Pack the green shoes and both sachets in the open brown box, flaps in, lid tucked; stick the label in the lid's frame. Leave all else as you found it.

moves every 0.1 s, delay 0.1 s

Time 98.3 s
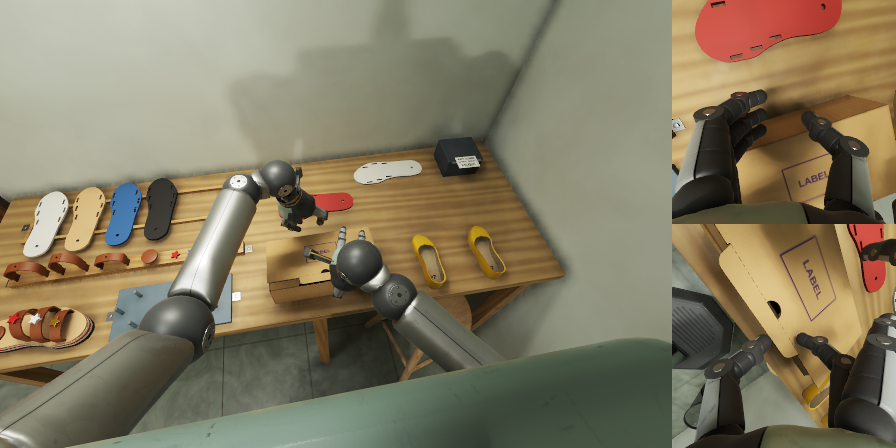C556 R503671327487592538527466590029t500476645i523599632m500522646r477602630e581631249 L486679370519596520598484485040t500530645i523472646m500472646r477472646e445613279 E490556

R500503504507500503500 L507509492
R499503504506500502500t500501499 L502504493
R498502505504500501500e510495513
R499502503t500502499e504498507
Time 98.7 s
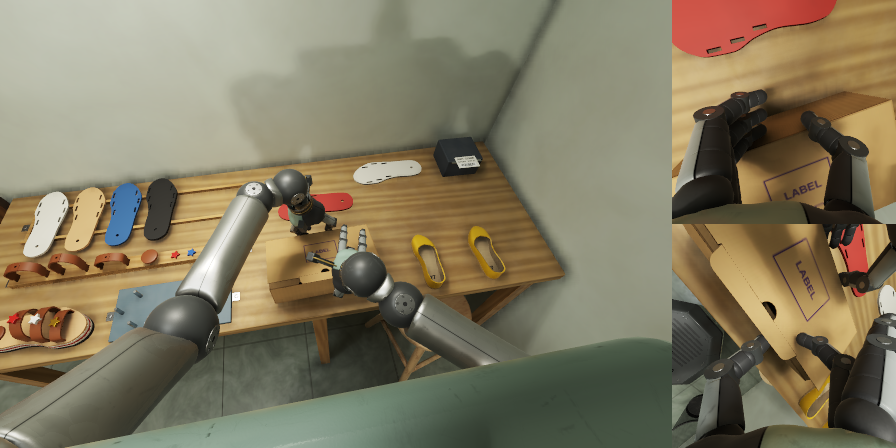C556 R503673330484587546528459587029t500475645i523599632m500522646r477602630e589628255 L489682369519596520597484485039t500529645i523472646m500472646r477472646e446615278 E490556

Re499500500
R500500499 L499500498
Rt500502500
hold
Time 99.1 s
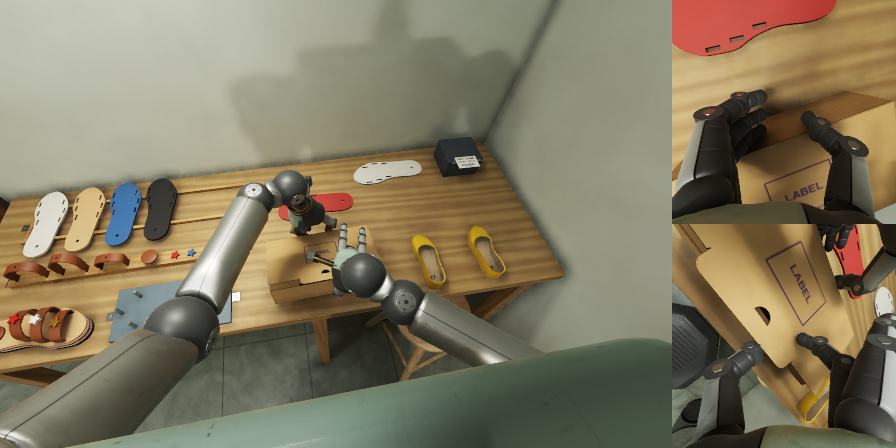C556 R503673331484587547528458586029t500476645i523599632m500522646r477602630e589628256 L488683368519596520597484485039t500529645i523472646m500472646r477472646e446615277 E490556

hold
R498499499 Lt500501500
hold
hold
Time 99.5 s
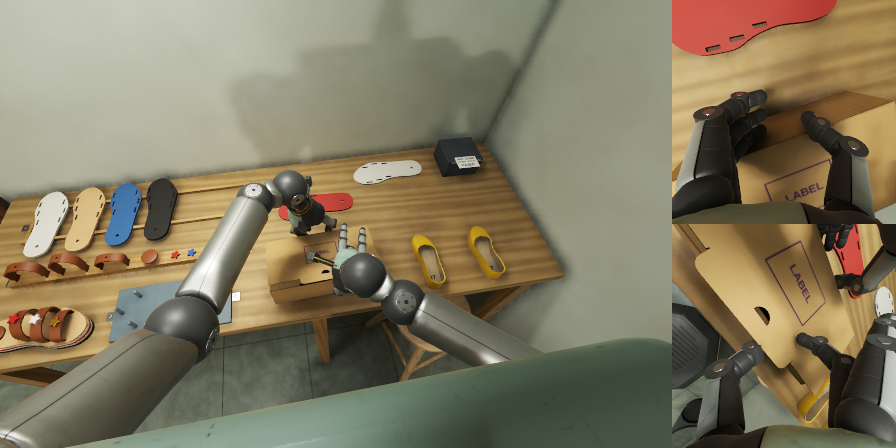C556 R503673331484587547528459587028t500477645i523599632m500522646r477602630e589628256 L488683368519596520597484485039t500529645i523472646m500472646r477472646e446615277 E490556

hold
R497496494501501500500
R496493490500501500500
R497492490495500498500
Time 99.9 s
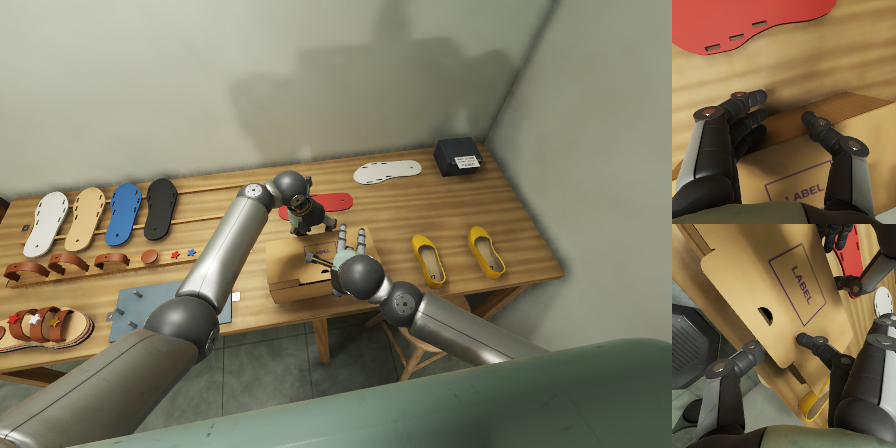C556 R502672329484587547529458586027t500477645i523599632m500522647r477602630e590626258 L488683368519596519597484485040t500530645i523472646m500472646r477472646e446615277 E490556

R498493491490500497500t500499500
R498494493487500496500
R498496496484500494500
R498498498484500494500
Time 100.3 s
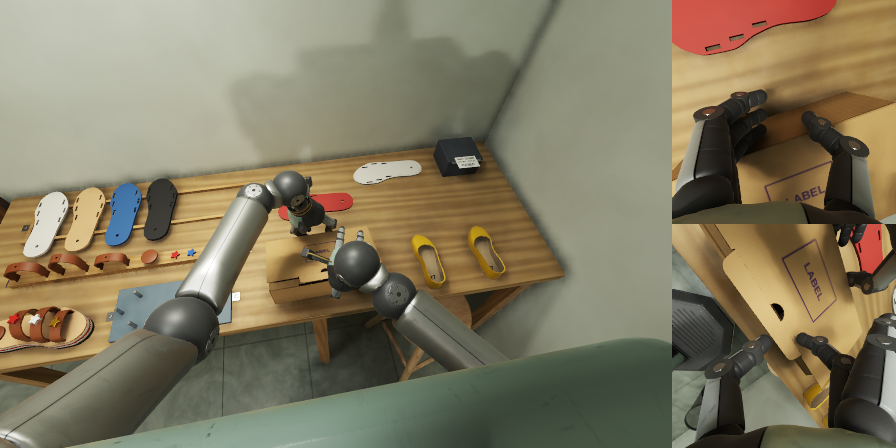C556 R502670327490595530527473593028t500477645i523599632m500522647r477602630e571633247 L488683368519596520597484484040t500530645i523472646m500472646r477472646e446615278 E490556

R499499500485500495500
R500500501488501496500
R499500500492501497500
hold
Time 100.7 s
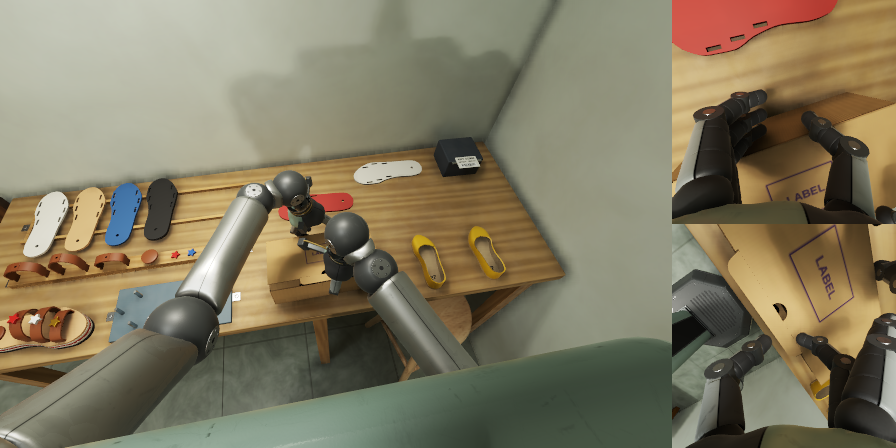C556 R502670326496599512526489596028t500476645i523599632m500522646r477602630e557634249 L489683368519596520597484484040t500530645i523472646m500472646r477472646e446615277 E490556

hold
hold
hold
R500500500
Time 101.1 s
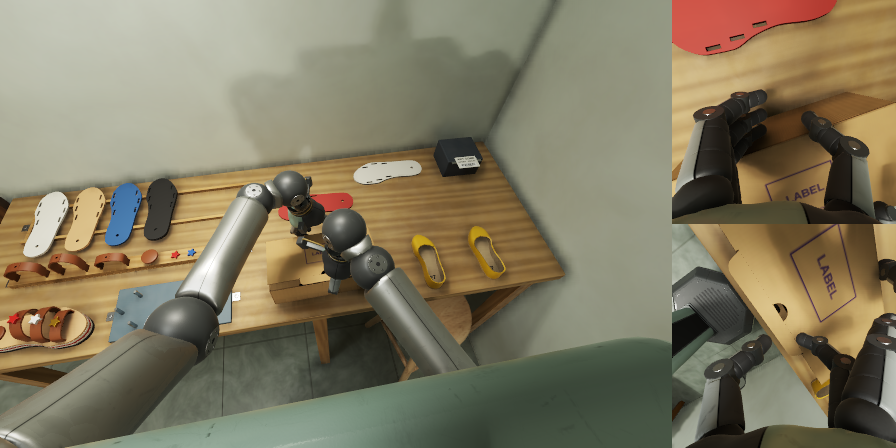C556 R502670326496599512526490596028t500476645i523599632m500522646r477602630e557634249 L488683368519596520597484484040t500530645i523472646m500472646r477472646e446615277 E490556

R501500500
hold
hold
hold
R500499502
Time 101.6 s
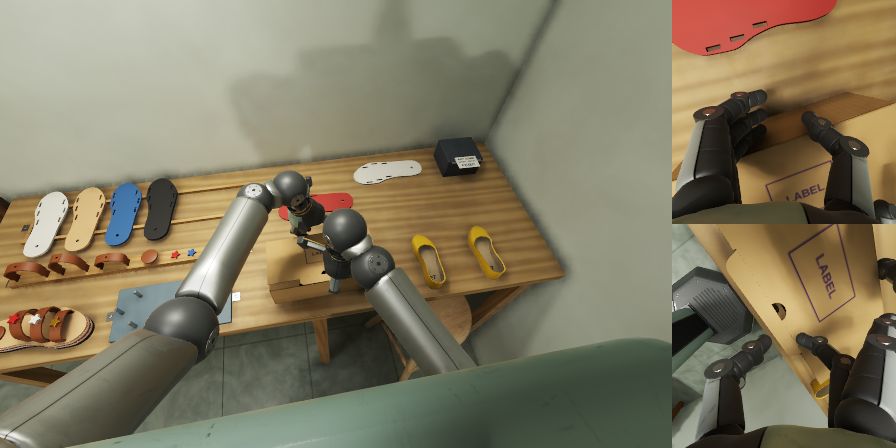C556 R502670326496599512526490596028t500476645i523599632m500522646r477602630e557634249 L488683368519596520597484484040t500530645i523472646m500472646r477472646e446615277 E490556

R501500504
R500500504502500500500
R499501503504500501500
R500501502507500502500
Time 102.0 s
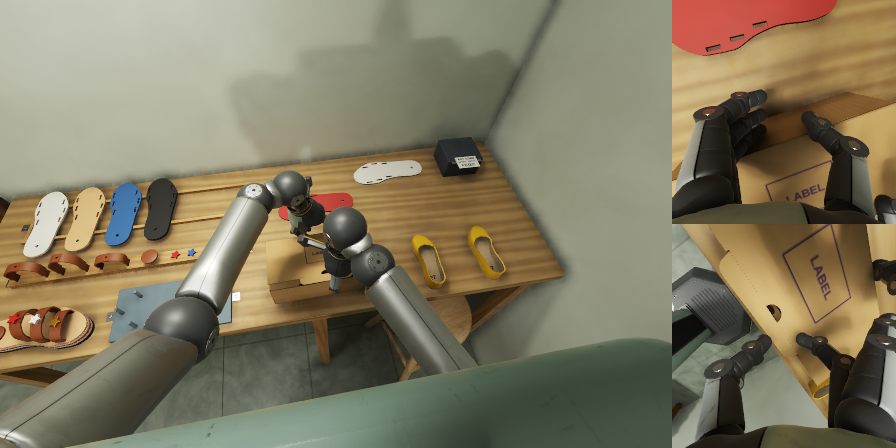C556 R502671328495599515526487596028t500476645i523599632m500522646r477602630e558634250 L488683368519596520597484484040t500530645i523472646m500472646r477472646e446615277 E490556

R501502501509500503500
R501503501512500504500
R500503500514500505500
R501503501514500505500t500501500
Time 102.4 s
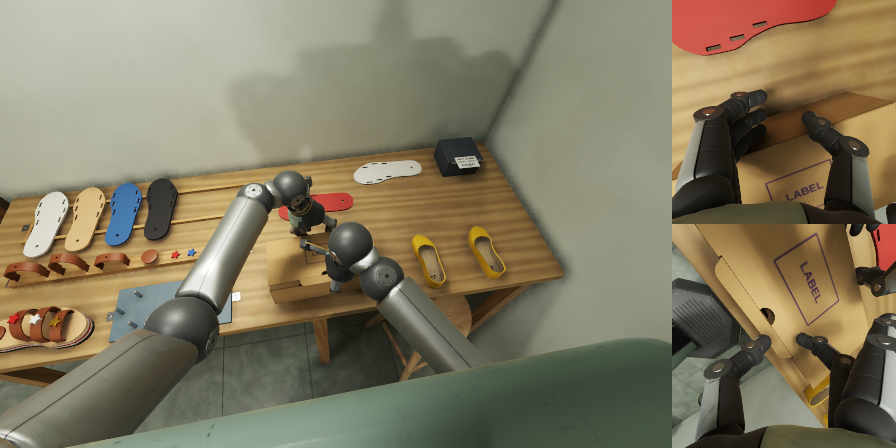C556 R502672330490595531527473592029t500476645i523599632m500522646r477602630e571633249 L488683368519596520597484484040t500530645i523472646m500472646r477472646e446615277 E490556

R501503501513500504500
R500503503511500504500 Lt500499500
R500503504509500503500t500502500
hold
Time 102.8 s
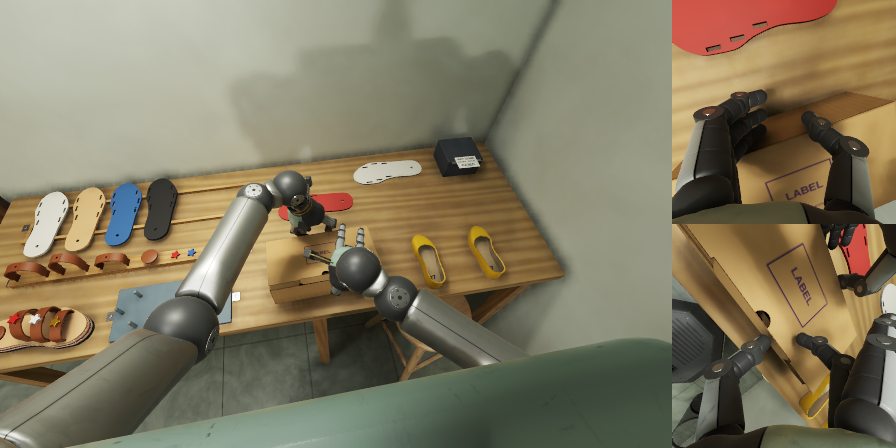C556 R502673331485588546529460587029t500475645i523599632m500522646r477602630e587628256 L488683368519596520597484485039t500529645i523472646m500472646r477472646e445615277 E490556

R500500500
Rt500503499 Lt500501500
hold
hold
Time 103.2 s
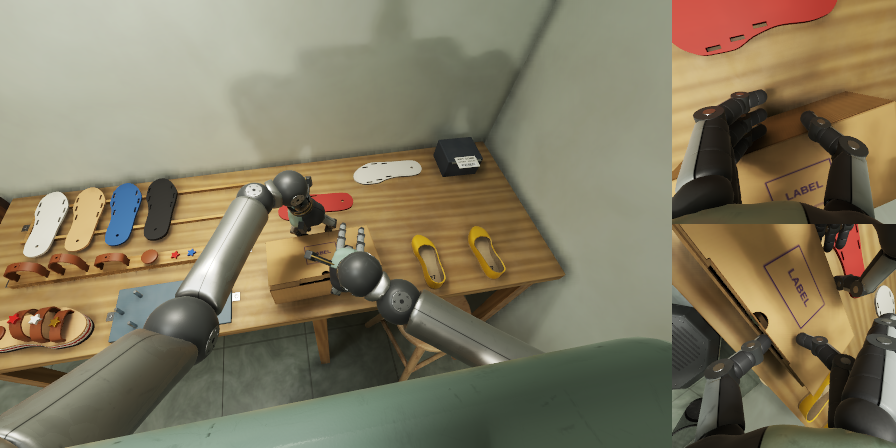C556 R502673331485587547529459586028t500476645i523599632m500522646r477602630e588628257 L488683368519596520597484485039t500529645i523472646m500472646r477472646e446615277 E490556

R499502500499500500500
R498504500498499499500
R498503501497499499500
R498501501496500499500
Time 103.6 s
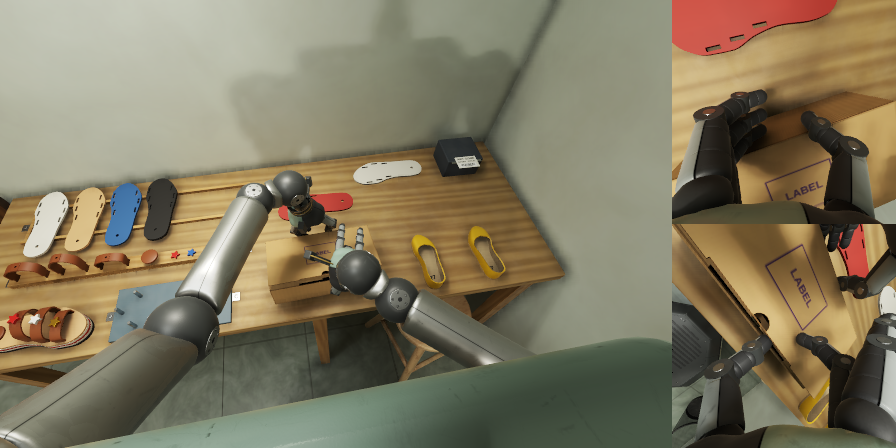C556 R502674331485589544528461588027t500477645i523599632m500522646r477602630e584630254 L488683368519596520597484485039t500529645i523472646m500472646r477472646e445615277 E490556

R498501500496500498500
R498501500495500498500t500502500 Lt500501500
R499502500494501498500t500502500
R499502498494501498500m500500501
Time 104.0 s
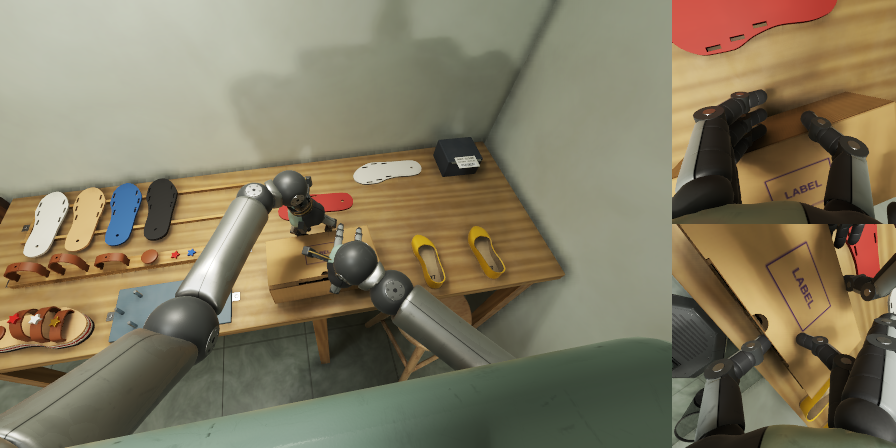C556 R502675332488592537528467590029t500476645i523599632m500522646r477602630e576632251 L488683368519596520597484485039t500529645i523472646m500472646r477472646e445615278 E490556

R499502498494500498500
R499502498495500499500m500500501 Lt500501500
R499502498496500499500
hold
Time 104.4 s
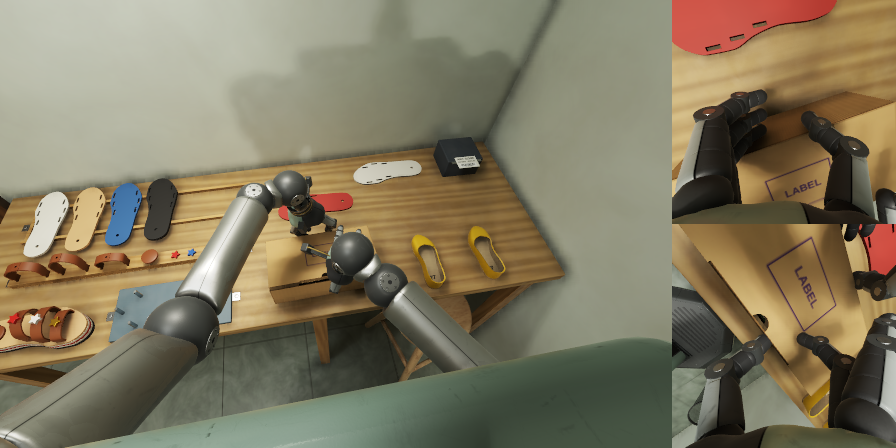C556 R502675331490594531527472592029t500476645i523599632m500523647r477602630e570633249 L488683368519596520597484484040t500530645i523472646m500472646r477472646e446615278 E490556

hold
Rm500498500
hold
R500501499500500500500
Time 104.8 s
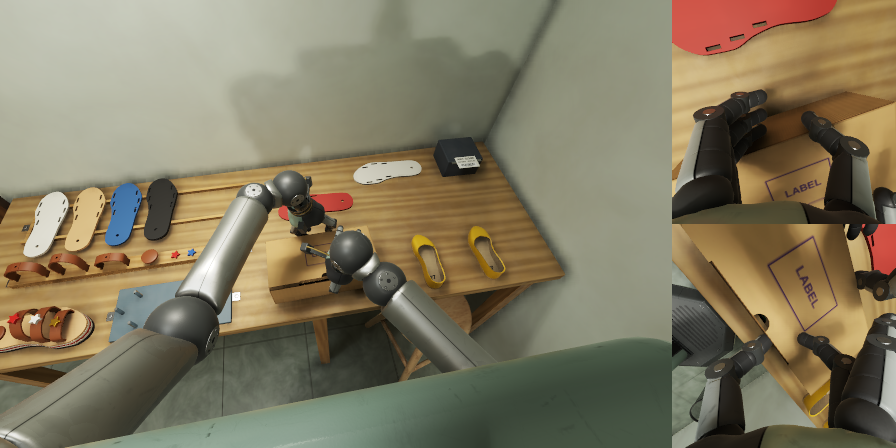C556 R502675331490595531527473592029t500477645i523599632m500523647r477602630e570633249 L488683368519596520597484484040t500530645i523472646m500472646r477472646e446615278 E490556

R501500499503500501500
R501499499506500502500m500497500
R501499498508500503500
R502499499508500503500
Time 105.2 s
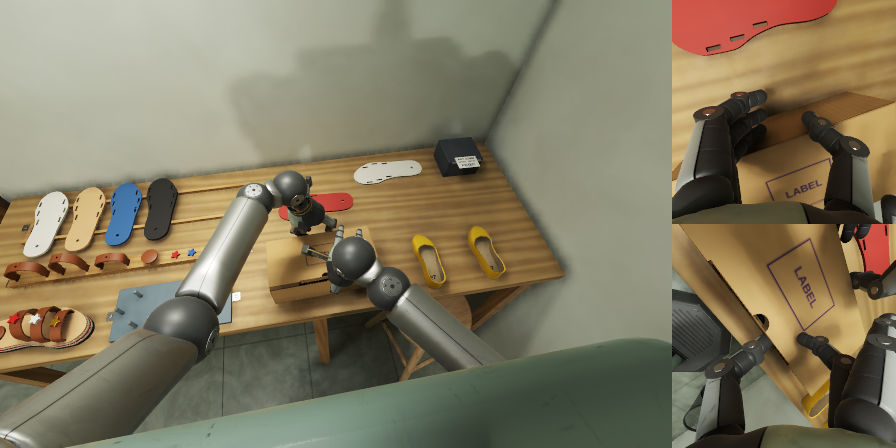C556 R502675331488592538528466590028t500477645i523599632m500522647r477602630e578632251 L488683368519596520597484484040t500530645i523472646m500472646r477472646e446615277 E490556

R501499499505500502500
hold
Rm500501500
Rt500501499
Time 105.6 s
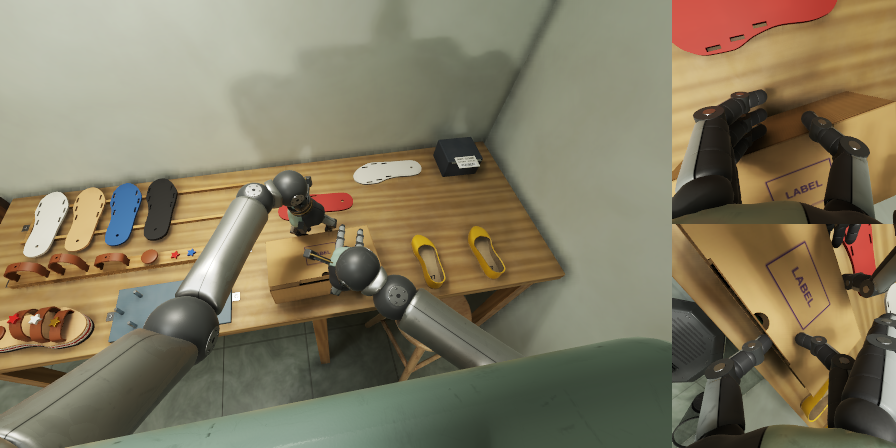C556 R502675331486590542529463588027t500477645i523599632m500521647r477602630e582630253 L488683368519596520597484485040t500530645i523472646m500472646r477472646e445615277 E490556

hold
R500500499501500500500
R500501499 Lt500500501
R499502499499500499500
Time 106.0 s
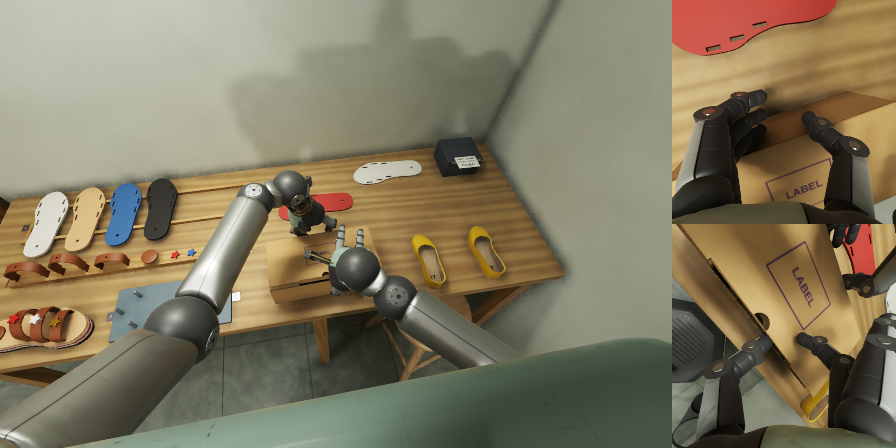C556 R502675331486589543529463588028t500477644i523599632m500522647r477602630e583630253 L488683368519596520597484485040t500530645i523472646m500472646r477472646e446615277 E490556

R499502499496500499500
R499502500494501498500t500501500
R498501499493501498500
R499500499495500498500
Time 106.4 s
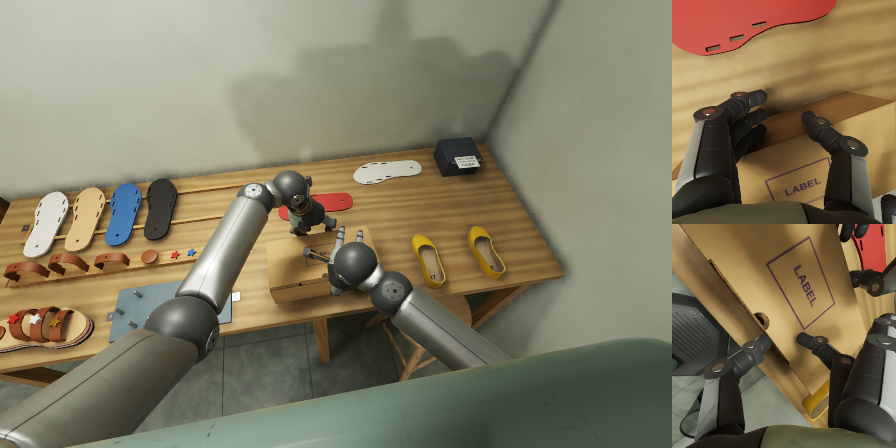C556 R502676331489593536529469591029t500476645i523599632m500522647r477602630e575632250 L488683368519596520597484485040t500530646i523472646m500472646r477472646e446615277 E490556

Lt500500499
R500500499t500501500m500499499
hold
Rt500499500m500501499
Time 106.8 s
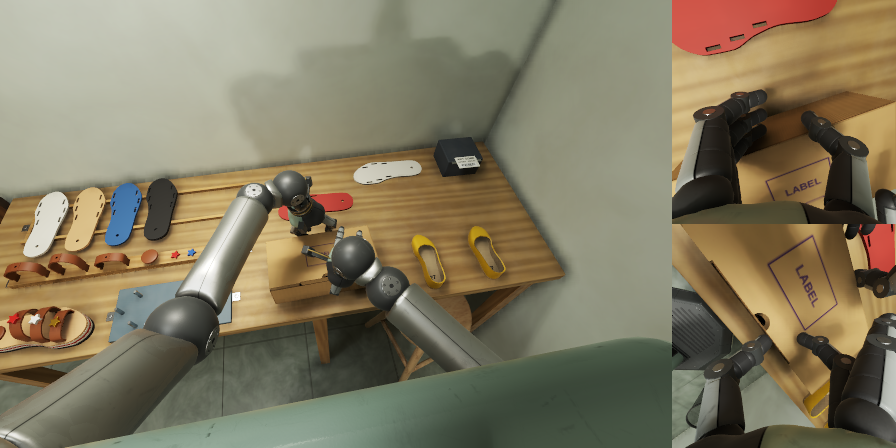C556 R502676331489594534528470591029t500476645i523599632m500523646r477602630e573633250 L488683368519596520597484484039t500530645i523472646m500472646r477472646e446615277 E490556

R499500498t500496501m500503500
R499501497m500504500
R499502496t500496500
R499503497t500498500
R500504498m500501501
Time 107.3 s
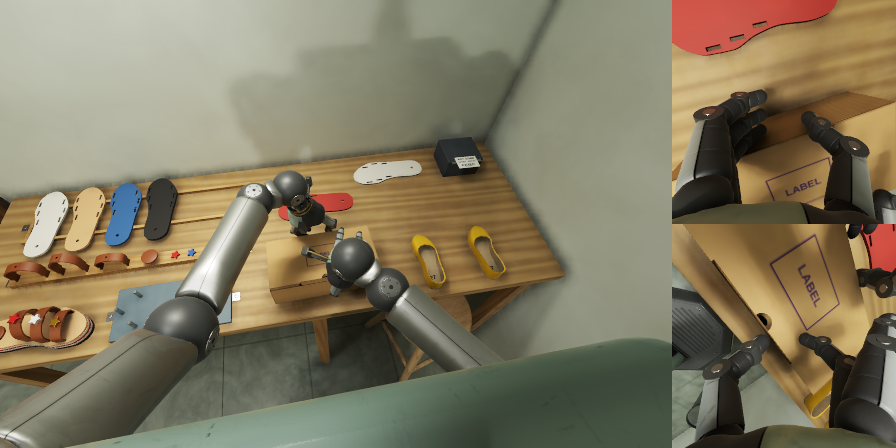C556 R502677330489594534528470591036t500473645i523599632m500526646r477602630e574633250 L488683368519596520597484484039t500530645i523472646m500472646r477472646e446615277 E490556

R500504498
R500505498
R500505499
R500504499
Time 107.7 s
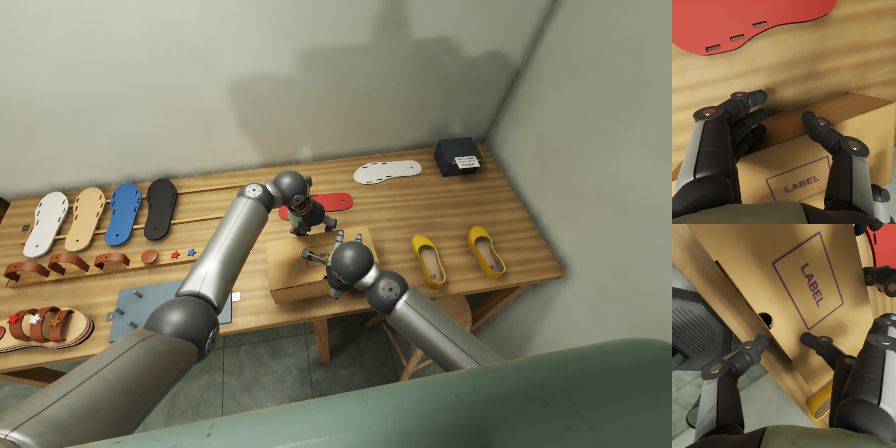C556 R502679330489594534528470591037t500472645i523599632m500527647r477602630e575633250 L488683368519596520597484484039t500530645i523472646m500472646r477472646e446615277 E490556

R500504499
hold
Rm500499501
hold
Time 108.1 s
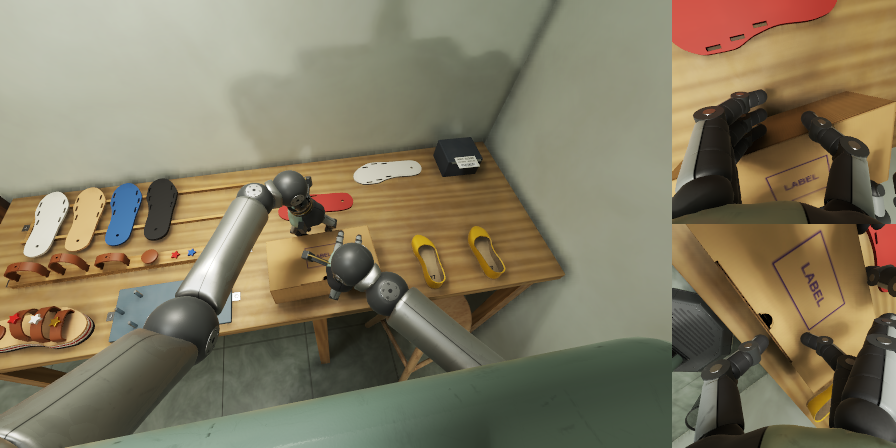C556 R502679330489593534528470591037t500472645i523599632m500527646r477602630e575632250 L488683369519596520597484485039t500530645i523472646m500472646r477472646e446615278 E490556

hold
R500494496t500504500i500503497m500497501 L499489501t500504500i500496500m500496500r500496500
R501483494t500505500m500495500 L496479502501500500500t500509500i500493500m500492500r500493500
R503470494t500505500m500494500 L484473499503499500500t500512500i500490500m500489500r500490500
R509465495501499500500t500501499m500498499 L470474492505497500500t500512500i500488500m500488500r500489500
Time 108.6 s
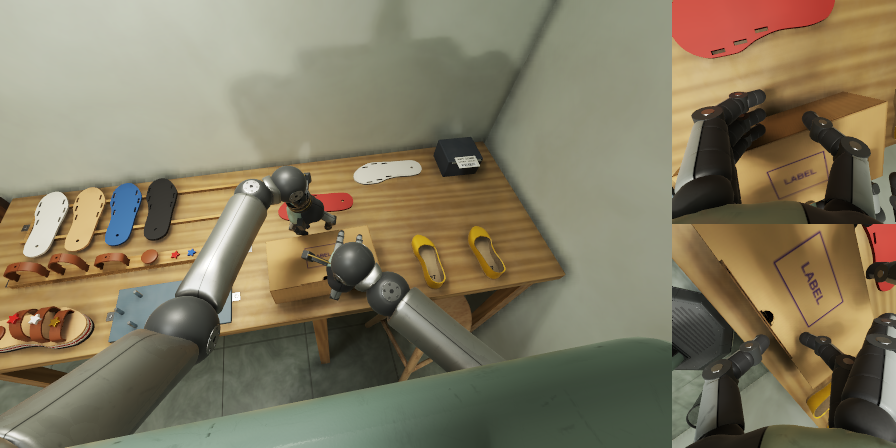C556 R502674328489594534528470591031t500475645i523598633m500524647r477602630e575632248 L487677369519596521597484484048t500534645i523468647m500468646r477468646e445616275 E490556

R522474505503498498500t500507498i500503497m500490497r500499500 L458478486507496499500t500512500i500488500m500488500r500488500e484519474
R535486517505498496500t500502500i500504496m500498500r500501499 L452483484509495499500t500512500i500487500m500488500r500488500e480519470
R542495524506497496500t500503499m500495499r500500499 L450487483509495500500t500512500i500488500m500488500r500488500e480518469
R543498525507497496500t500509497i500502498m500487495r500499500 L451489484508495500500t500512500i500488500m500488500r500488500e481515470
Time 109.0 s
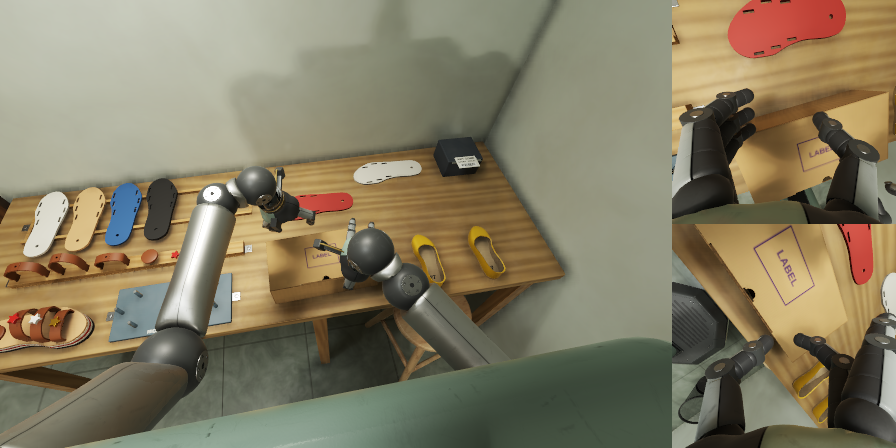C556 R514665333492592539524464590021t500479644i523598633m500518646r477600632e578632244 L468668364518593533598485489075t500547645i523454647m500454646r477454646e438625263 E490556

R544498524507497496500t500501500i500505496m500498500r500502498 L450494487509495501500t500513500i500488500m500488500r500488500e473511470
R545497526507497496500t500498501m500504502r500502498 L448500490509495504500t500510500i500488500m500488500r500488500e460507469
R544498525506497496500r500502498 L448510494509495506500t500510500i500488500m500489500r500489500e450502469
R543498525506497495500r500503498 L450518499509495508500t500511500i500488500m500488500r500488500e447496472
